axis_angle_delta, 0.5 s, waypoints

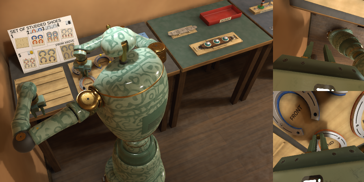R 479 -2 34, 0 0 -100, -78 -62 0, 13. L 342 400 126, 0 0 -100, -38 -92 1, 35. Base. Camera -628 595 1303, 46 -45 -77, -71 -71 -1

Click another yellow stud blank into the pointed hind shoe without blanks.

right position: 0.1 -0.1 0.5; rotation: -0.23 0.84 -0.49 0.1; gripper: 2.6
left position: 0.1 0.0 0.0
base: 0.0 0.0 0.0
